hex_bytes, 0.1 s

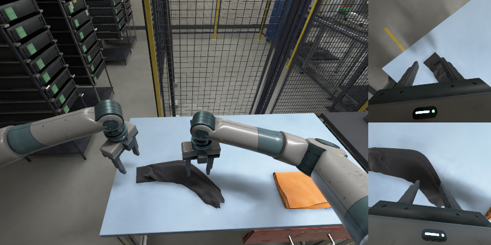R 57 634 382, 0 100 0, 100 0 10, 67. L -212 588 399, -1 100 9, 41 -8 91, 76. Base. Camera 1545, 0 69 73, 100 0 0

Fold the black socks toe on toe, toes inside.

85C7917DB7FE7ED93A73F8557F278B8027F964D5F2800800800
